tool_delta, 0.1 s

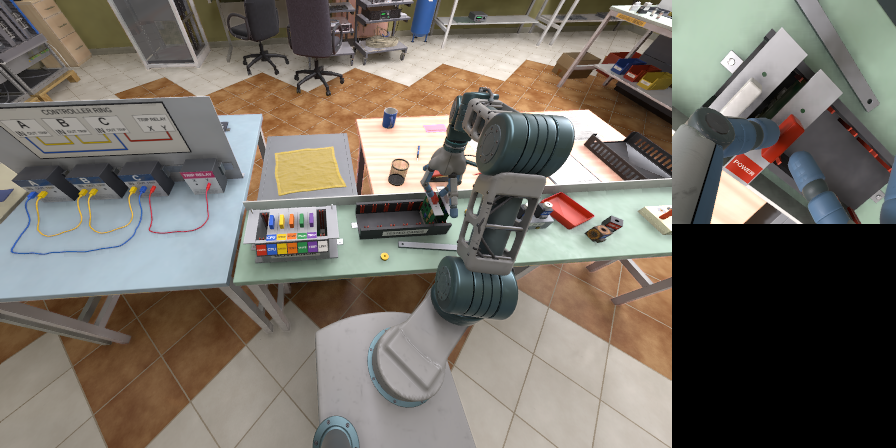R 338 576 555, 1 99 -14, -100 0 -7, 18, tips 0 -18 158, 124 0 138, 0 19 157, -124 0 138. Base. Camera 738, 0 81 59, 100 0 0

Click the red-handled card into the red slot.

R498500513500500500492t500505500i500500500m500495500r500500500
